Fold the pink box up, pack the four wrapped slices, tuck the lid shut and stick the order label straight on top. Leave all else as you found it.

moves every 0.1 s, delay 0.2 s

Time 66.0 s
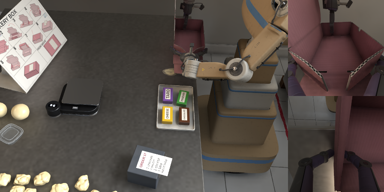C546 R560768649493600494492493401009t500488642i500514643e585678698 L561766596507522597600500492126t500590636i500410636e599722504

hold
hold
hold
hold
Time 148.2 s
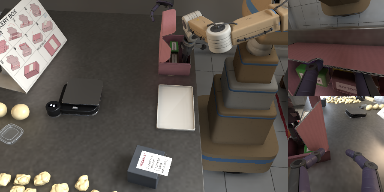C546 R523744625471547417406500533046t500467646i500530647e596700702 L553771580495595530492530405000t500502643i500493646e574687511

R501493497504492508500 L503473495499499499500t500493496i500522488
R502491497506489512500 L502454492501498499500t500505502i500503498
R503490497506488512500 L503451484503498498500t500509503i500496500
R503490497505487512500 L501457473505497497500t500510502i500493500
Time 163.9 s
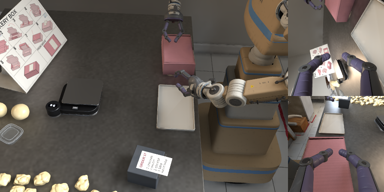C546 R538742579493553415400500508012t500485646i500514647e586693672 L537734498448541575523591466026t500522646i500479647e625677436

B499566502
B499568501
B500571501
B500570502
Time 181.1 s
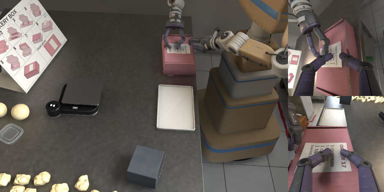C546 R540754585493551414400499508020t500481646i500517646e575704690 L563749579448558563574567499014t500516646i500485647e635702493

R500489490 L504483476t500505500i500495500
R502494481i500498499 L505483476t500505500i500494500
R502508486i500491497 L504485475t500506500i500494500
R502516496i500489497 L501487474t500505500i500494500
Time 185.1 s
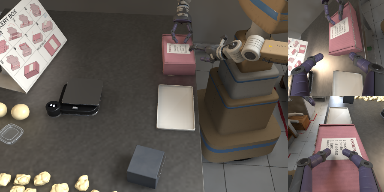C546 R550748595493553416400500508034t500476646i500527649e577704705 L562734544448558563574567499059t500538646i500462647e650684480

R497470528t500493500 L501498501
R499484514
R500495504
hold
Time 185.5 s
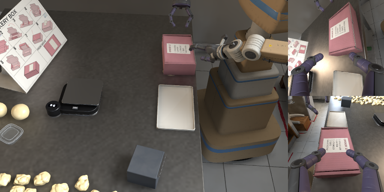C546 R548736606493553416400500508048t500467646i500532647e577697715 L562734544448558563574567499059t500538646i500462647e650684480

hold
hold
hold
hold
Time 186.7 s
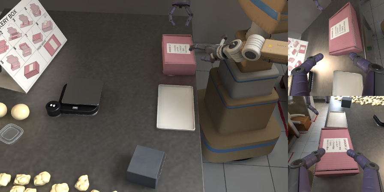C546 R548736606493553415400500508049t500467646i500533647e577697715 L562734544448558563574567499059t500538646i500462647e650684480

done
